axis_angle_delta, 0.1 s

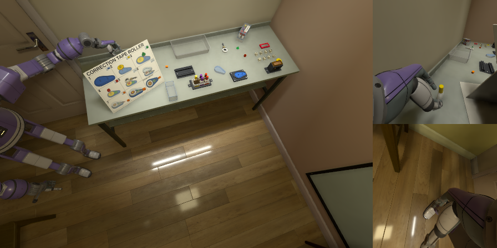R 76 -242 410, 48 19 -86, -87 -1 -49, 96, tips 15 -12 123, 21 106 124, 4 106 125, -13 107 122. L 302 755 917, 55 -9 -83, -15 -99 0, 17, tips 15 -25 125, 15 -69 125, 6 -44 74, -10 -40 66. Base. Camera 992 -16 1917, -6 37 -93, 96 29 5

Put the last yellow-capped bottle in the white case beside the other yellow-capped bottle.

right position: 0.0 0.0 0.0; thumb: 0.0 0.0 0.0; middle: 0.0 0.0 0.0; ring: 0.0 0.0 0.0
left position: 0.8 1.0 -1.1; rotation: 0.78 0.26 -0.57 0.4; gripper: 1.7; thumb: 0.0 0.0 0.0; index: 0.0 0.0 0.0; middle: 0.0 0.0 0.0; ring: 0.0 0.0 0.0
base: 0.0 0.0 0.0
